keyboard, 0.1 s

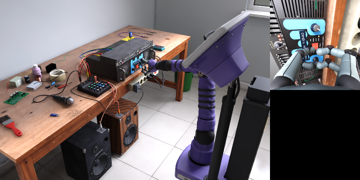R 30 804 1698, -80 26 54, 22 96 -15, 2, tips 0 -7 149, 18 11 108, -18 11 108, -18 -11 109. Camera 1613, -1 51 86, 100 1 0

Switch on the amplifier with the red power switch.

> d18 s11 x1 thumb 0 6 -2
